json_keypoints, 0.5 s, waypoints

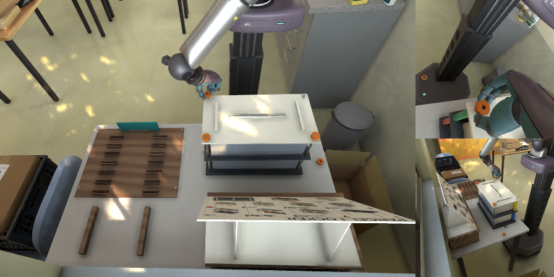R 337 -182 266, 0 0 -100, -79 61 0, 20, tips 15 28 124, 24 63 125, 6 64 125, -10 43 56, -22 41 51. Base. Camera 999 -123 917, -57 -6 -82, -3 100 -6
{"arm": {"points": [337.2, -182.3, 385.9, 352.8, -194.4, 265.9, 321.0, -169.6, 266.0], "thumb": [15.3, 28.4, 124.0], "index": [23.8, 63.5, 124.8], "middle": [6.1, 64.0, 125.3], "ring": [-9.8, 43.2, 55.8], "little": [-22.0, 41.4, 50.8]}, "base": [0.0, 0.0, 0.000]}

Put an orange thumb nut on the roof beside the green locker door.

{"arm": {"points": [337.4, -183.0, 376.1, 346.9, -190.4, 256.1, 327.2, -175.0, 256.2], "thumb": [16.1, 39.7, 121.0], "index": [23.2, 58.8, 123.6], "middle": [5.5, 57.9, 123.1], "ring": [-9.9, 42.8, 56.1], "little": [-21.6, 41.4, 50.8]}}
